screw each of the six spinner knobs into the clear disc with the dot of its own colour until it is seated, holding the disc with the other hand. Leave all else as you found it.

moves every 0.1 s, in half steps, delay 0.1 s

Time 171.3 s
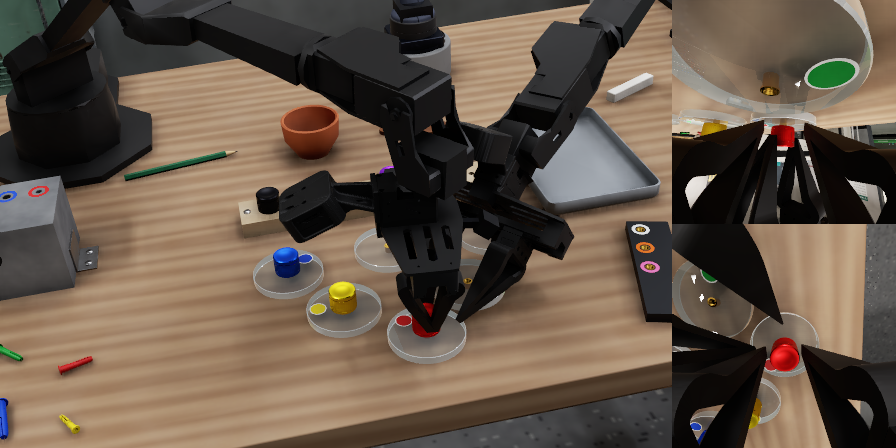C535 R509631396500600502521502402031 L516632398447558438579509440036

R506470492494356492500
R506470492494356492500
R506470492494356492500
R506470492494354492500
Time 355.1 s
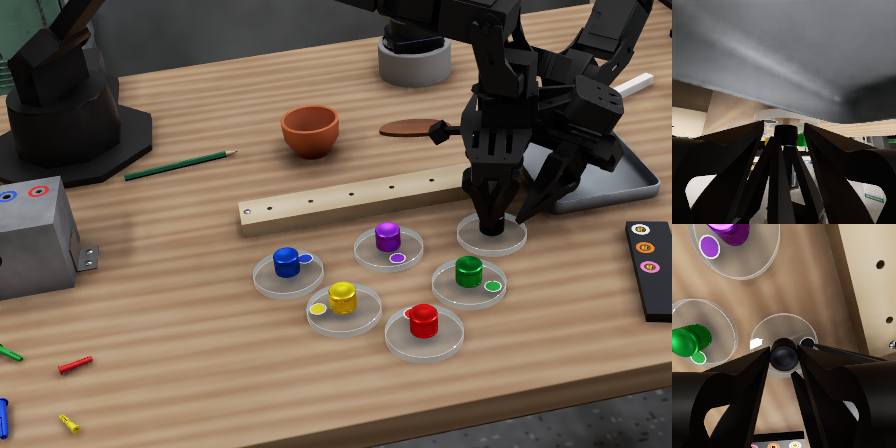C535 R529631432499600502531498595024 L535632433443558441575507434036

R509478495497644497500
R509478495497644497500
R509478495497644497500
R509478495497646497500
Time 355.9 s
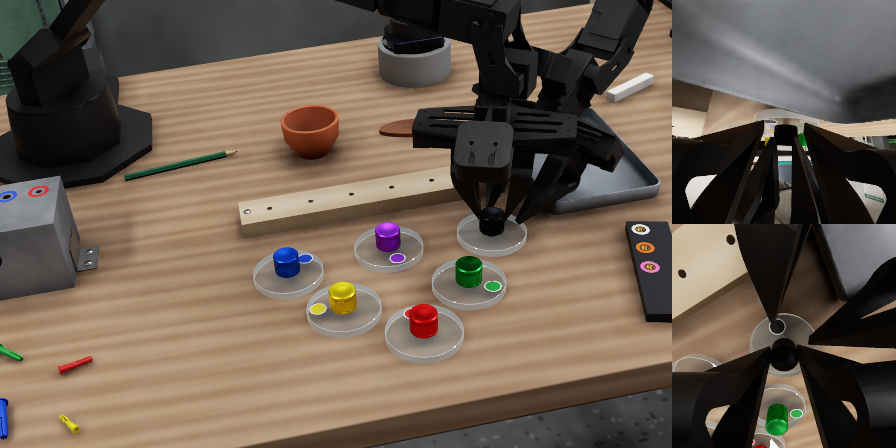C535 R529631432499600502595501470023 L535632433443558441575507434036

R506478495497646497500
R506478495497644497500
R507478496497646497500
R507478496497638497500
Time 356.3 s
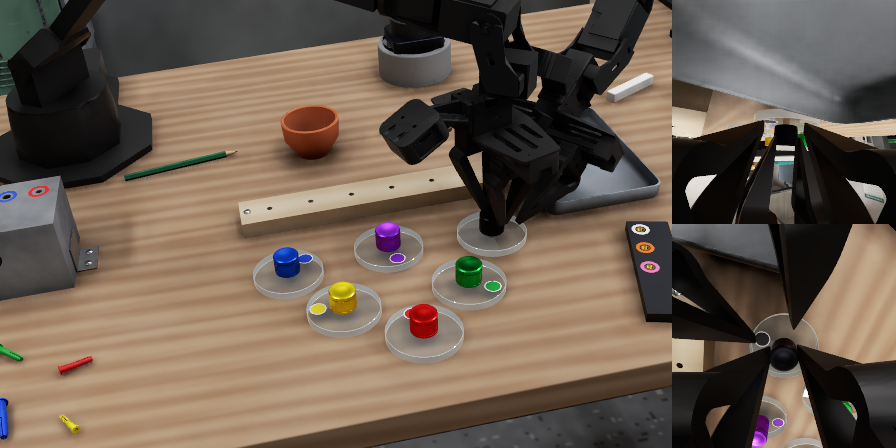C535 R529631432499600502531502405023 L535632433443558441575507434036

R507478496499600496500
hold
hold
R506478498498506494500
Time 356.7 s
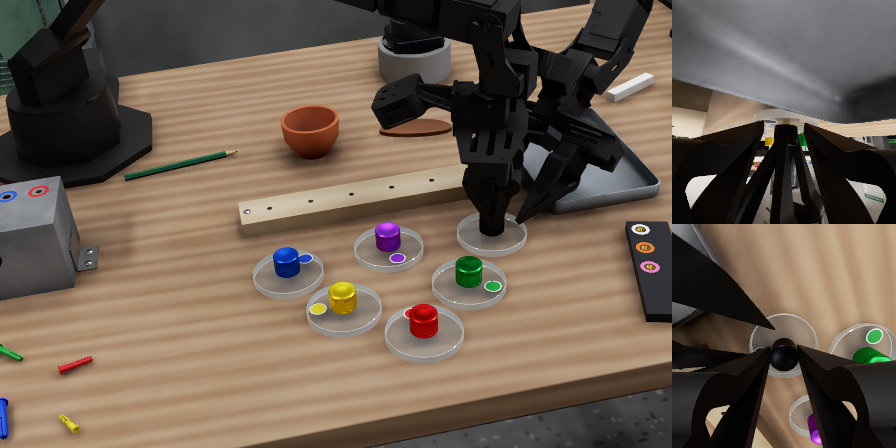C535 R529631432499600502479502402023 L535632433443558441575507434036

hold
hold
R507478496498456494510
R507478496498408494508
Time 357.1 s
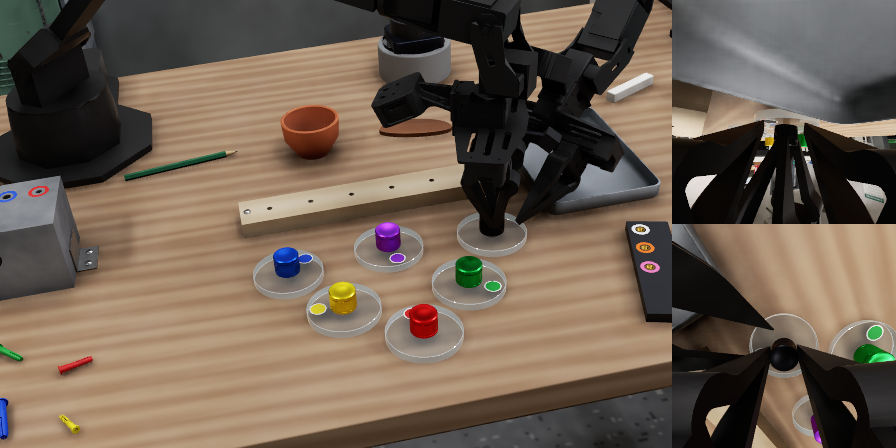C535 R529631432499600502479502402023 L535632433443558441575507434036

R507478496498370494500
R507478496498358494500
R507478496496356493500
R509478495496356493500
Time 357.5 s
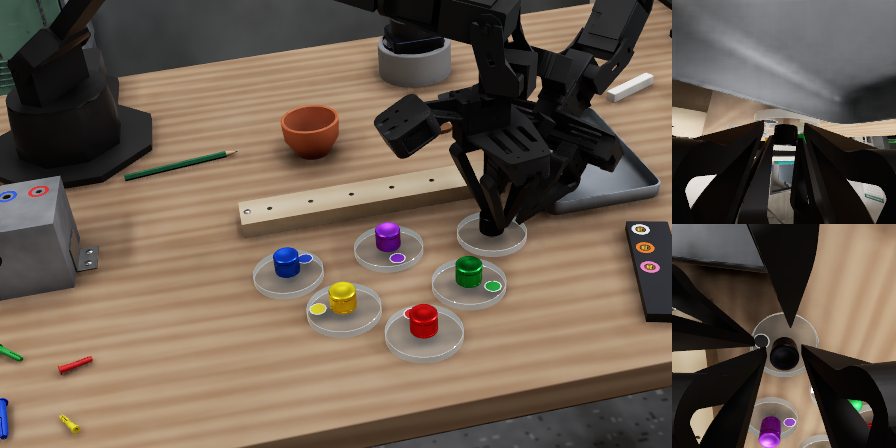C535 R529631432499600502556502417031 L535632433443558441575507434036

R509478495496356493500
R507478496496354493500
R507476496496354493500
R507476496496354493500
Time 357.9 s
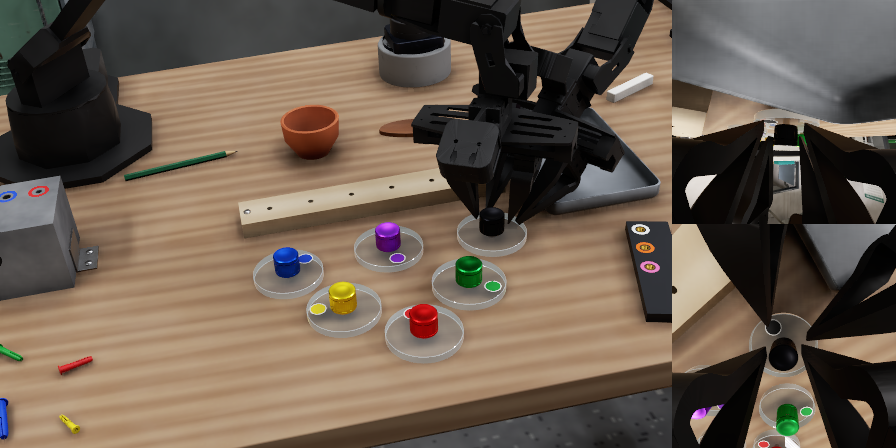C535 R529631432500600502599501486031 L535632433443558441575507434036

R506476498498354494500
R506476498498356494500
R507476496498356494500
R507476496496356493500
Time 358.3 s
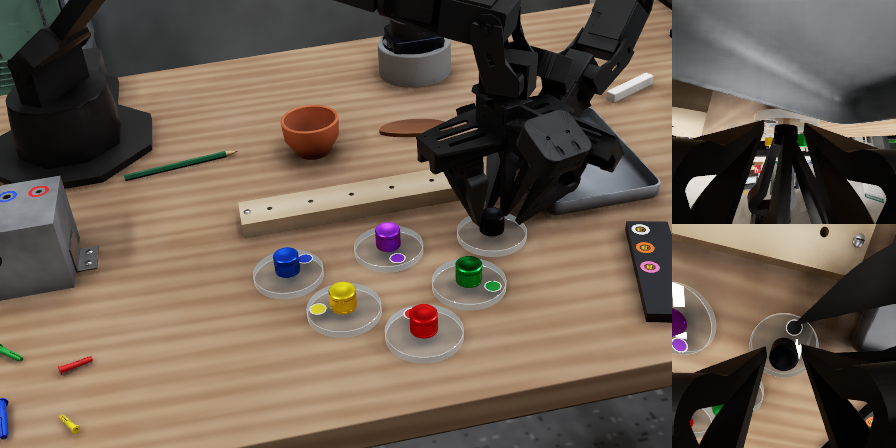C535 R529631432499600502583500556031 L535632433443558441575507434036

R509476495496354493500
R509478495496362493500
R509478495496402493500
R509478495498446494500
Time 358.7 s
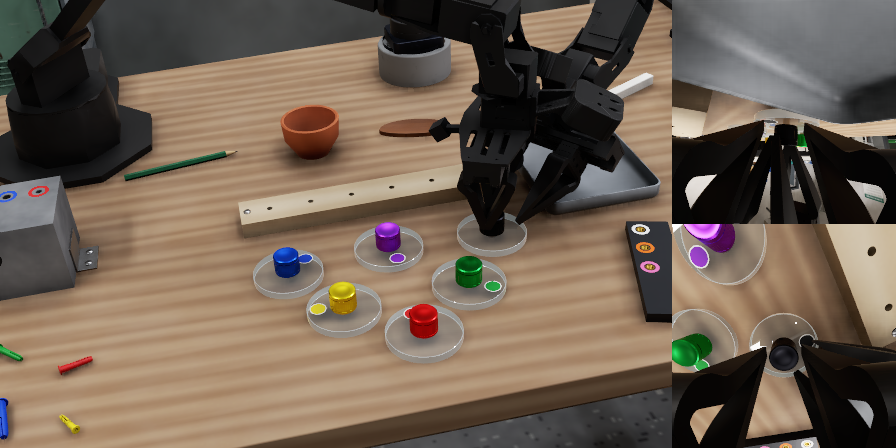C535 R529631432499600502517498599031 L535632433443558441575507434036

hold
R507478496
hold
hold
R509478495498546494468
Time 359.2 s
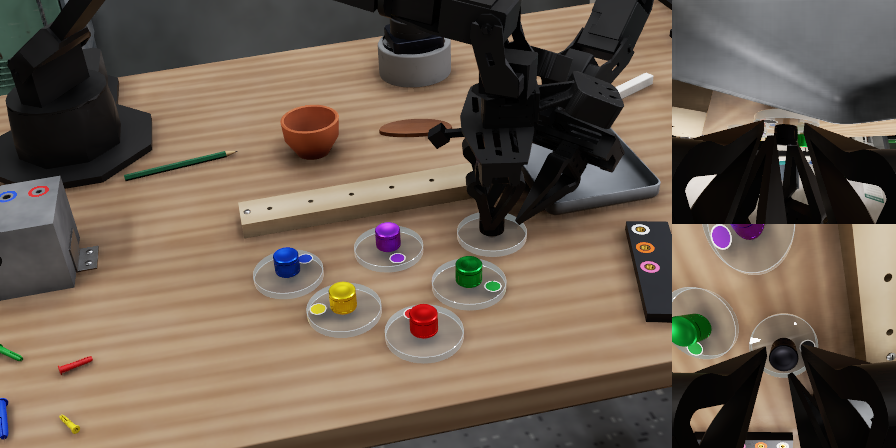C535 R529631432499600502502498600031 L535632433443558441575507434036

R509478495498592494500
R509478495497630497500
R507478496497642497500
R507478496497644497500
